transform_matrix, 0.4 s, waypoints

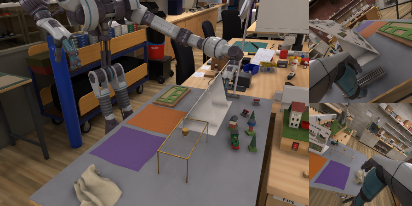R 545 -630 1253, 0 0 -100, 100 0 0, 119, tips 21 -14 152, 30 130 154, 6 130 155. L 809 281 886, 0 -1 -100, -25 97 -1, 55, tips 21 -21 153, 29 -95 154, 6 -97 155. Base. Camera 1433 -1083 1506, -61 66 -44, 75 66 -3
right matrix: -0.001 1.000 0.002 0.545 1.000 0.001 -0.001 -0.630 -0.001 0.002 -1.000 1.253; gripper: 0.119; thumb: 0.021 -0.014 0.152; index: 0.030 0.130 0.154; middle: 0.006 0.130 0.155
left matrix: -0.969 -0.245 0.001 0.809 -0.245 0.969 -0.011 0.281 0.002 -0.011 -1.000 0.886; gripper: 0.055; thumb: 0.021 -0.021 0.153; index: 0.029 -0.095 0.154; middle: 0.006 -0.097 0.155
base: 0.000 0.000 0.000

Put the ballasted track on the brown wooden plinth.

left matrix: -0.969 -0.245 0.002 0.809 -0.245 0.969 -0.011 0.280 0.000 -0.011 -1.000 0.882; thumb: 0.022 -0.020 0.153; middle: 0.006 -0.095 0.155
